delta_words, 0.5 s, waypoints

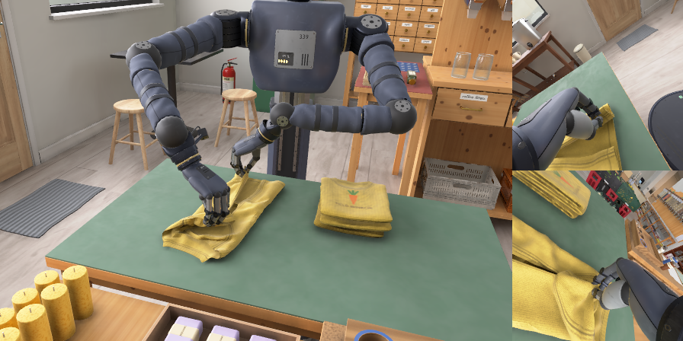R -84 529 859, -3 100 -5, 89 0 -45, 0, tips 15 45 122, 23 56 125, 3 57 125, -13 52 122, -27 53 109. L -11 545 1158, 1 100 8, 98 0 -19, 0, tips 16 -47 120, 16 -59 126, 4 -55 124, -12 -52 122, -27 -54 110. Base. Camera 583, 1 43 91, 100 -3 0

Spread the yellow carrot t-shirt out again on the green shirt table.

R left 9 up 19 away 2 tipaway 0 open 1t505528484i497483493m501490496r500501500l500500500 L left 5 up 6 away 1t503477487i503522491m501508496r500500500l500499500 B500500500
